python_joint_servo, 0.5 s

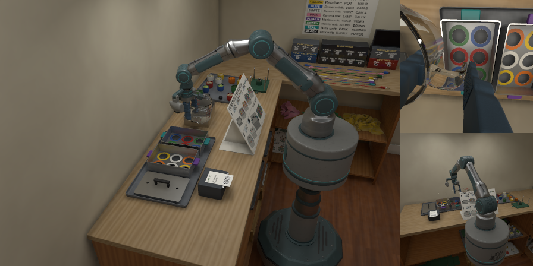R joints -11 43 76 -3 63 27, 671 119 193, -2 -4 -100, 25 97 -5, 52. Torso joints 252. Base. Camera 152 1483 1116, 26 -77 -58, -95 -30 -3
arm.servo_j([-0.200, 0.747, 1.321, -0.046, 1.095, 0.474])
arm.gripper.move(0.052)
torso.move(0.252)
base.move(0.000, 0.000, 0.000)

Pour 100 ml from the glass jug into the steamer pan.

arm.servo_j([-0.094, 0.834, 1.185, -0.081, 1.150, 0.333])
arm.gripper.move(0.043)
